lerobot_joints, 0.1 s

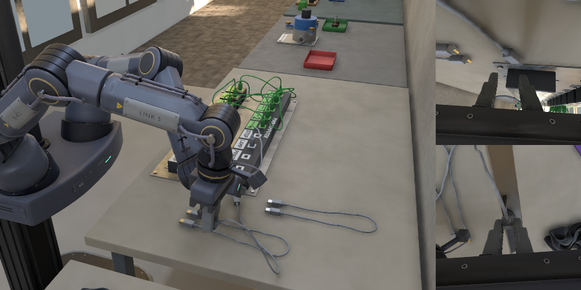R joints -2 52 -3 51 -17 83 8, 614 -246 167, -8 1 -100, -9 -100 0, 15. L joints -26 82 12 53 -73 93 -42, 585 34 51, 21 72 -66, -97 22 -6, 30. Torso joints 524. Base. Camera 853 -900 754, -28 82 -50, 95 32 0
{"right_j1.pos": -1.8, "right_j2.pos": 51.6, "right_j3.pos": -3.4, "right_j4.pos": 50.8, "right_j5.pos": -16.9, "right_j6.pos": 82.8, "right_j7.pos": 8.4, "right_grip.pos": 14, "left_j1.pos": -25.8, "left_j2.pos": 81.6, "left_j3.pos": 12.3, "left_j4.pos": 53.3, "left_j5.pos": -73.1, "left_j6.pos": 92.5, "left_j7.pos": -41.5, "left_grip.pos": 27, "t1.pos": 524.3, "forward.pos": 0.0, "left.pos": 0.0, "turn_left.pos": 0.0}

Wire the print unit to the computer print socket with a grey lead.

{"right_j1.pos": -1.8, "right_j2.pos": 51.5, "right_j3.pos": -3.4, "right_j4.pos": 50.7, "right_j5.pos": -16.9, "right_j6.pos": 82.9, "right_j7.pos": 8.4, "right_grip.pos": 0, "left_j1.pos": -22.5, "left_j2.pos": 85.0, "left_j3.pos": 16.0, "left_j4.pos": 40.7, "left_j5.pos": -65.6, "left_j6.pos": 97.9, "left_j7.pos": -36.7, "left_grip.pos": 27, "t1.pos": 523.4, "forward.pos": -0.1, "left.pos": 0.0, "turn_left.pos": 0.0}
